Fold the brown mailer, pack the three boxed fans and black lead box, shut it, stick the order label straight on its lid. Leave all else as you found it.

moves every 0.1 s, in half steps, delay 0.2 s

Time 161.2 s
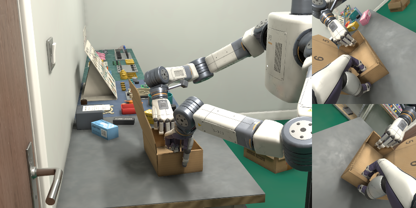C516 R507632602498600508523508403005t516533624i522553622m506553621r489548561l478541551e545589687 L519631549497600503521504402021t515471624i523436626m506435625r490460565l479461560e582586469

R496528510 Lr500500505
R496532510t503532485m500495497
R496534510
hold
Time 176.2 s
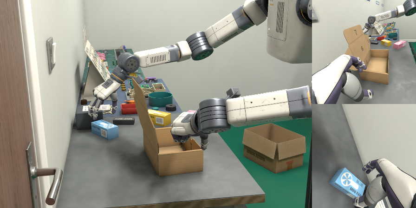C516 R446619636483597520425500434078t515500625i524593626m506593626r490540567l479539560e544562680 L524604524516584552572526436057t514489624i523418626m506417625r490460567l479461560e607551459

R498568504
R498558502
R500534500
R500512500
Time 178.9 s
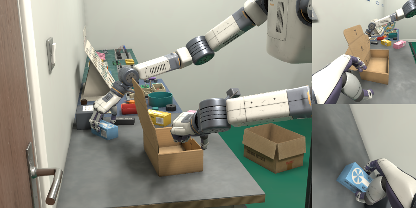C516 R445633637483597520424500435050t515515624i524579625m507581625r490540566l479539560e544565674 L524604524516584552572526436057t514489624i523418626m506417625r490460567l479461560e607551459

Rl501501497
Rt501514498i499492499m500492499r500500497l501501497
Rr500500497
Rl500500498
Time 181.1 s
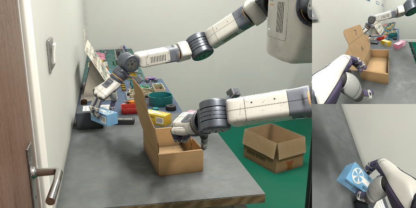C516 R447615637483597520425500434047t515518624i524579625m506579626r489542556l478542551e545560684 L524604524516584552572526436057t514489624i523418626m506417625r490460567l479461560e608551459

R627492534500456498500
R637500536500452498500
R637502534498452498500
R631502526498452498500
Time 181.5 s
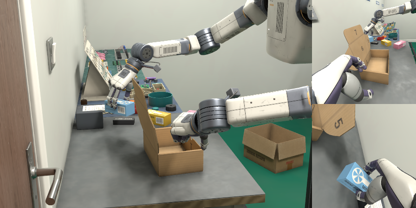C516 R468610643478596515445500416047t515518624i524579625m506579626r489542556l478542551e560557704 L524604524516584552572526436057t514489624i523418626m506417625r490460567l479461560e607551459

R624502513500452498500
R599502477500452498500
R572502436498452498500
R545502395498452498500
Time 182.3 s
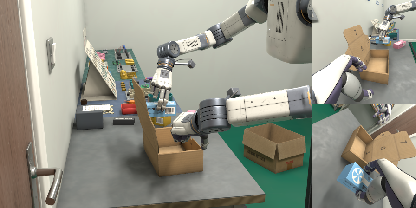C516 R503611621474597497512500401047t515518624i524579625m506579626r489542556l478542551e564558707 L524604524516584552572526436057t514489624i523418626m506417625r490460567l479461560e607551459

R519498382
R517498386
R517500386
R517500386
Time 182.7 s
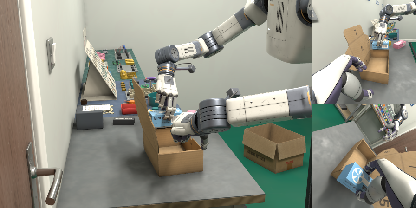C516 R507611599474597495523501403047t515518624i524579625m506579626r489542556l478542551e554565691 L524604524516584552572526436057t514489624i523418626m506417625r490460567l479461560e607551459

R517498386
R517498386
R515498394
R510500430
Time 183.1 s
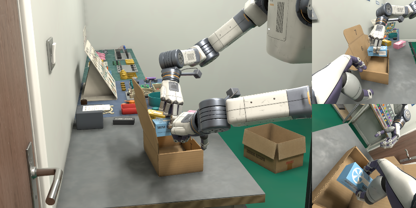C516 R510611576475597495523501403047t515518624i524579625m506579626r489542556l478542551e547570673 L524604524516584552572526436057t514489624i523418626m506417625r490460567l479461560e607551459

R505500474
hold
R500498504498498500500
hold
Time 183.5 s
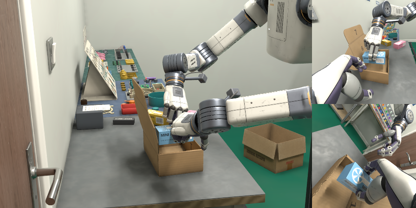C516 R512611564474597495522501403047t515518624i524579625m506579626r489542556l478542551e546571665 L524604524516584552572526436057t514489624i523418626m506417625r490460567l479461560e607551459

hold
hold
R500534502500502500500
R500570504500504500500
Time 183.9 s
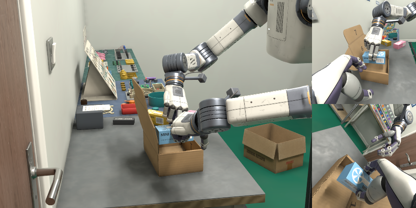C516 R512610564475597494523500403047t515518624i524579625m506579626r489542556l478542551e546571665 L524604524516584552572526436057t514489624i523418626m506417625r490460567l479461560e607551459

R500590504
R500584500
R500564498
R500544498t501513498i500493499r500501500
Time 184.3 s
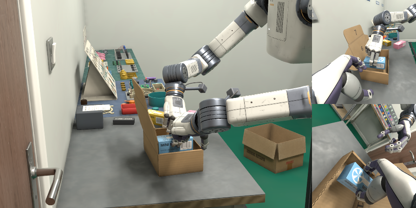C516 R512624565475597495522500402047t515518624i524579625m506579626r489542556l478542551e550576664 L524604524516584552572526436057t514489624i523418626m506417625r490460567l479461560e607551459

R500520500t501512498i500494499m500493498
R502508502t501508499i500496500m500495499
Rt500503500i500499500m500498500r500499500
Rt500499500i500501500m500501500
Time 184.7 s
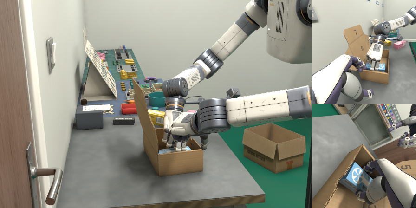C516 R512632564475597494522500402047t515517624i524579625m507579625r490543556l478542551e551577663 L524604524516584552572526436057t514489624i523418626m506417625r490460567l479461560e607551459

Rt500497500i500503500m500504500
Rt500497500i499504500m500504500
hold
Rt500495500i500503500m500502500r500499502l500499501
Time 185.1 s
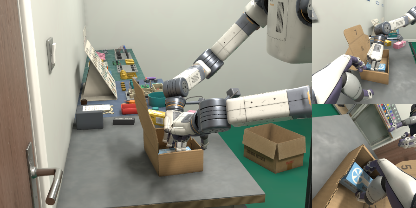C516 R512632564474597494522500402053t515514624i524582626m507583625r490542556l478542551e551577663 L524604524516584552572526436057t514489624i523418626m506417625r490460567l479461560e607551459

Ri500501500r500497503l501498505
Rr500499506l500499504
Rl501498504
R500494500r500500503l501499504
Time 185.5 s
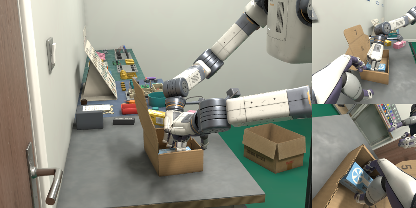C516 R512632564475597494522500402060t515510624i523584626m507584626r490540560l478540554e552577663 L524604524516584552572526436057t514489624i523418626m506417625r490460567l479461560e607551459

R502464500r500500502l501499504
R504432504r500500502
R507422522500496500500r500500502
R509436546500490500500r500500502l500500501
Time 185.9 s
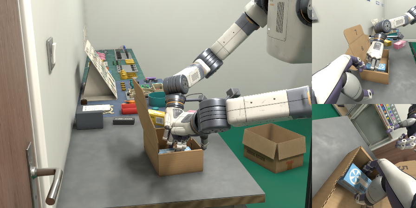C516 R512625565474597494522500402060t515510624i523584626m507585626r490540564l479539558e550576665 L524604524516584552572526436057t514489624i523418626m506417625r490460567l479461560e607551459

R512460586500482498500r500500502
R513480620500476498500
R514490638500474500500
R514494640500472500500
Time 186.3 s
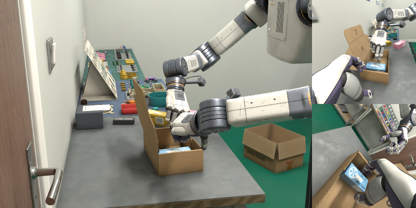C516 R515616580475597492532500405060t515510624i523584626m507585626r490540566l479539559e551570680 L524604524516584553572526436057t514489624i523418626m506417625r490460567l479461560e607551459

R516494640500470500500
R516494638500470498500
R516494638502472498500
R518498637502472498500t500497500i500503500m500503500
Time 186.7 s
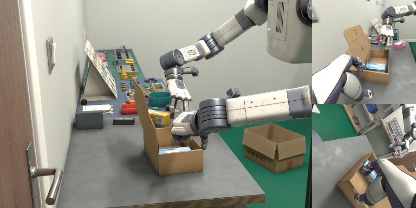C516 R518614609477596486551500414060t515510624i523584626m507585626r490540566l479539559e560561701 L524604524516584552572526436057t514489624i523418626m506417625r490460567l479461560e608551459

R526506631500468500500
R533512627500462500500t500494500i500505500m500505500e544454555
R539516621500458498500e539456545
R543520621502458498500t500494500i500505500m500505500e537460539
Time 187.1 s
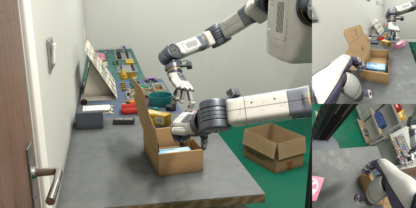C516 R523614636480596482569500428066t515506624i523588626m507588626r490540566l479539559e570552714 L524604524516584552572526436057t514489624i523418626m506417625r490460567l479461560e607551459

R545522621502458498500i500504500e539464535
R541520611502460500500e531466529
R526512573500474500500
R511506528
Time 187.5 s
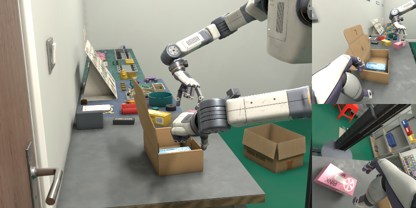C516 R532618659487596477587500451077t515501624i523593626m507592626r490540566l479539559e577544722 L524604524516584552572526436057t514489624i523418626m506417625r490460567l479461560e607551459

hold
hold
hold
R498532498
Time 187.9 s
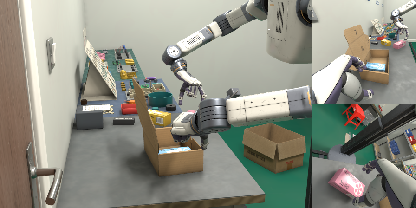C516 R534619663488596477589500454077t515500624i523593626m507593625r490540566l479539559e578543723 L524604524516584552572526436057t514489624i523418626m506417625r490460567l479461560e607551459

R496562498502500498500
R498572498
R498558500
R500534500
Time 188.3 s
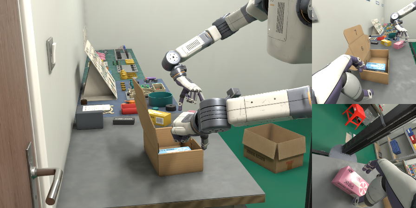C516 R533629663489597477589500455077t515500624i523593626m507593625r490540566l479539559e577548720 L524604524516584552572526436057t514489624i523418626m506417625r490460567l479461560e607551459

hold
hold
Ri500501500
Rt500505501i500498500m500498500r500500499
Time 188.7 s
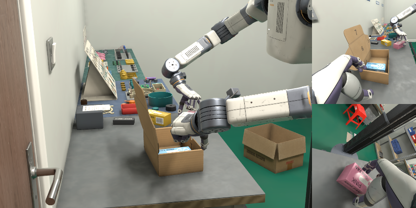C516 R533633663489597477589500454077t515500624i523593626m507593625r490540566l479539559e576550719 L524604524516584552572526436057t514489624i523418626m506417625r490460567l479461560e607551459

Rt500503500i500497500r500501500
Rt500505500i500498500r500500499
Rt500509500i500496500m500495499r500500497l501501498
Rt500501500i500499500m500498500r500500501l501500500
Rt500499500i500497500m500498500r500500501l500500501
Rr500500502
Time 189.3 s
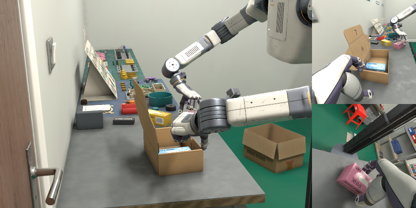C516 R533633663489597478589500454066t515508625i523589626m507588625r490540564l479539558e576550719 L524604524516584552572526436057t514489624i523418626m506417625r490460567l479461560e607551459

Rt500502500i500496500m500497500
Ri500499500m500498500l500500499
Ri500498500m500497500l501500500
Rt500503500i500498500m500497500l500500499
Rt500500499i500499500m500499500l501500500
Rt500504500i500498500m500498500r500500499
Rt500502500i500497500m500498500r500500501
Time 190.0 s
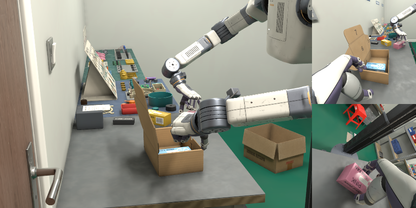C516 R533633663489597478589500454060t515510624i523585626m507584625r490540566l479539559e576550719 L524604524516584552572526436057t514489624i523418626m506417625r490460567l479461560e607551459

Rt500504500i500498500m500497500r500500499
Ri500496500m500496500r500500501
Rt500503500i500499500m500498500r500500499
Rt500508499i500496499m500496499r500500498l500500498
Rt501514498i500493499m500494498r500500497l500500497
Rt501514498m500493498r500500497
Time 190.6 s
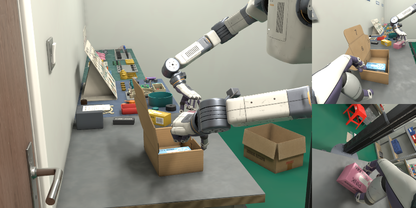C516 R533633663489597478589500454049t515516624i523580625m507580625r490540565l479539558e576550719 L524604524516584552572526436057t514489624i523418626m506417625r490460567l479461560e607551459

Ri500494500r500500497l501500497
Rt500513498i499492499m499492499r500500497
Rr500500497l501501498
Rr500500497l500500498
hold
Rt501514498i500493500m500493499r500501497l500500498
hold
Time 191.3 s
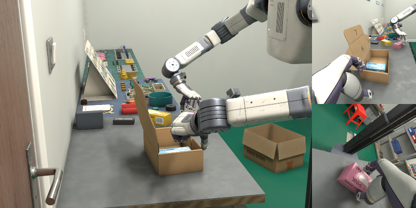C516 R533633663489597478589500454047t515517624i523578625m506578625r490540559l479539554e576550719 L524604524516584552572526436057t514489624i523418626m506417625r490460567l479461560e607551459

hold
R500466500r499501499l500501499
R498434496500502500500
R487420482500512500500
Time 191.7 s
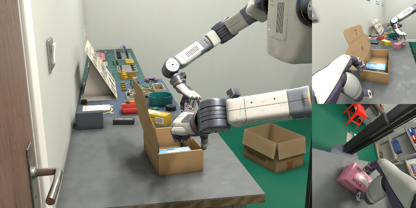C516 R533631663489597477589500454047t515517624i523578626m506578625r490541557l479540552e577549719 L524604524516584552572526436057t514489624i523418626m506417625r490460567l479461560e607551459

R471428461500522500500r500501499l500501499
R450444437500538500500
R432456414498550502500
R435468400498552502500
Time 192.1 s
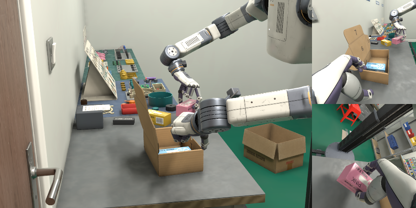C516 R526615653484597481578500438047t515517624i523578626m506578625r490542556l478541551e575546720 L525604524516584552572526436057t514489624i523418626m506417625r490460567l479461560e607551459

R445476396500546502500e459522467
R463486393500536500500
R475492391498528500500
R483498391498524500500
